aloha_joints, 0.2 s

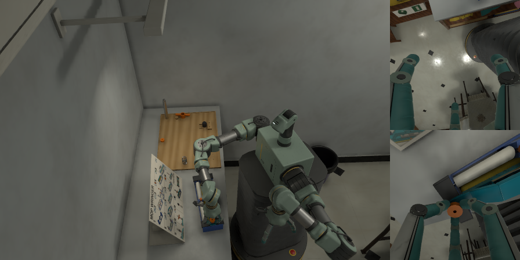R joints 91 -3 -95 84 -120 102 33, 456 111 87, 0 1 -100, -93 -37 0, 23, tips 0 -19 146, 18 9 145, -17 10 146. L joints 153 75 -109 130 -108 146 -89, 253 361 329, 0 0 -100, 0 -100 0, 142, tips 0 82 147, 71 -41 147, -71 -41 147. Torso joints 299. Base. Camera 718 919 1624, -18 -68 -71, -95 30 -6
[2.671, 1.316, -1.897, 2.264, -1.892, 2.551, -1.552, 1.00, 0.000, 0.082, 0.147, 0.071, -0.041, 0.147, -0.071, -0.041, 0.147, 1.588, -0.050, -1.654, 1.459, -2.102, 1.781, 0.579, 0.16, 0.000, -0.019, 0.146, 0.018, 0.009, 0.145, -0.017, 0.010, 0.146, 0.299, 0.000, 0.000, 0.000]

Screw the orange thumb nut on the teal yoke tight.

[2.671, 1.317, -1.898, 2.264, -1.893, 2.551, -1.553, 1.00, 0.000, 0.082, 0.147, 0.071, -0.041, 0.147, -0.071, -0.041, 0.147, 1.544, -0.051, -1.595, 1.453, -2.189, 1.867, 1.165, 0.06, 0.000, -0.008, 0.141, 0.003, 0.003, 0.139, -0.002, 0.000, 0.138, 0.299, 0.000, 0.000, 0.000]
